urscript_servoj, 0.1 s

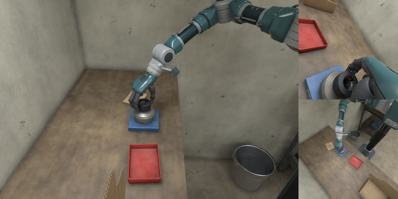R joints 95 64 -122 97 91 -26 -3, 551 -259 951, -1 0 -100, 82 57 -1, 62, tips 15 8 124, 23 86 125, 6 85 126, -10 40 66, -21 39 60. Torso joints 793. Base. Camera 521 442 1486, 1 -81 -59, -100 -2 1
servoj([1.6602, 1.1195, -2.1317, 1.7000, 1.5842, -0.4516, -0.0568])
rq_move(90)
set_thumb([0.015, 0.008, 0.124])
set_index([0.023, 0.086, 0.125])
set_middle([0.006, 0.085, 0.126])
set_ring([-0.010, 0.040, 0.066])
set_little([-0.021, 0.039, 0.060])
set_torso([0.793])
set_base([0.000, 0.000, 0.0000])

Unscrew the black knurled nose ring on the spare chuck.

servoj([1.6701, 1.1236, -2.1446, 1.7809, 1.1517, -0.4957, 0.5467])
set_thumb([0.015, 0.009, 0.124])
set_index([0.023, 0.085, 0.125])
set_middle([0.006, 0.085, 0.125])
set_ring([-0.010, 0.040, 0.065])
set_base([0.000, 0.000, 0.0001])
